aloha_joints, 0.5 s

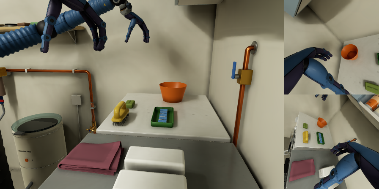R joints 27 93 23 130 97 -92 41, 439 -461 355, 1 1 -100, 100 3 1, 116, tips 15 -24 140, 23 108 142, 6 109 142, -11 108 137. L joints 115 11 -84 64 -107 85 -127, 905 -68 369, 0 0 -100, -100 0 0, 116, tips 15 27 139, 23 -111 142, 6 -111 142, -11 -111 137. Torso joints 276. Camera 294 -961 368, 56 78 -28, 81 -59 -1
[2.015, 0.191, -1.461, 1.121, -1.863, 1.483, -2.215, 1.00, 0.015, 0.027, 0.139, 0.023, -0.111, 0.142, 0.006, -0.111, 0.142, -0.011, -0.111, 0.137, 0.469, 1.625, 0.407, 2.273, 1.700, -1.608, 0.707, 1.00, 0.015, -0.024, 0.140, 0.023, 0.108, 0.142, 0.006, 0.109, 0.142, -0.011, 0.108, 0.137, 0.276]

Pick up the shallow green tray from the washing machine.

[2.016, 0.193, -1.460, 1.124, -1.863, 1.483, -2.215, 1.00, 0.015, 0.027, 0.139, 0.023, -0.111, 0.142, 0.006, -0.111, 0.142, -0.011, -0.111, 0.137, 0.464, 1.355, 0.412, 2.152, 1.692, -1.674, 0.293, 0.98, 0.015, -0.023, 0.141, 0.023, 0.106, 0.142, 0.006, 0.106, 0.142, -0.011, 0.106, 0.137, 0.276]
